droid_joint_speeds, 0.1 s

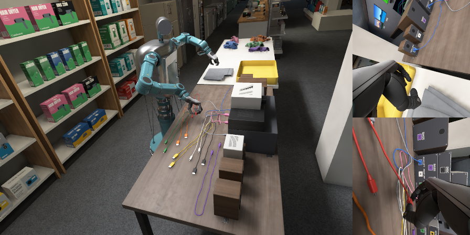R joints 68 76 -99 130 2 -69 50, 432 -387 66, 22 -59 -78, 94 35 0, 1, tips 18 34 106, 19 57 108, 6 43 72. L joints 65 91 -68 131 56 -51 20, 428 369 164, 12 24 -96, -89 45 0, 13, tips 17 -28 106, 17 -67 108, 6 -44 74. Torso joints 302. Base. Camera 800 -1581 830, -34 78 -52, 94 33 -12

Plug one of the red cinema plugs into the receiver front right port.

[0.44, 0.36, 0.29, 0.37, 0.83, 0.67, -1.20, 1.00, 0.000, 0.023, -0.020, 0.004, -0.019, -0.010, 0.000, 0.000, -0.012, 0.00, 0.00, 0.00, 0.00, 0.00, 0.00, 0.00, 0.87, 0.000, 0.000, 0.000, 0.000, 0.000, 0.000, 0.000, 0.000, 0.000, 0.000, 0.000, 0.000, 0.00]
